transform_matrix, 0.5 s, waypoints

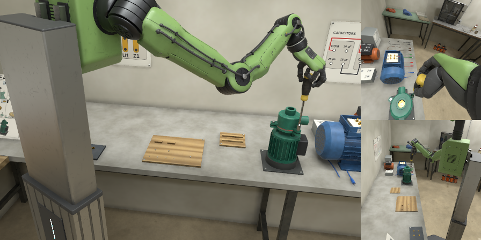R 606 -498 381, 30 10 -95, 0 -99 -10, 33, tips 14 21 124, 23 69 125, 6 68 125, -10 43 56. Base. Camera -530 -760 767, 72 52 -46, 60 -80 2
matrix: 0.954 0.001 0.301 0.606 -0.030 -0.995 0.099 -0.498 0.299 -0.103 -0.949 0.381; gripper: 0.033; thumb: 0.014 0.021 0.124; index: 0.023 0.069 0.125; middle: 0.006 0.068 0.125; ring: -0.010 0.043 0.056
base: 0.000 0.000 0.000

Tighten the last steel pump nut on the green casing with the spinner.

matrix: 0.609 0.762 -0.219 0.608 0.764 -0.638 -0.098 -0.496 -0.214 -0.108 -0.971 0.382; gripper: 0.034; thumb: 0.015 0.023 0.124; index: 0.023 0.071 0.125; middle: 0.006 0.071 0.125; ring: -0.010 0.040 0.065
base: 0.000 0.000 -0.001
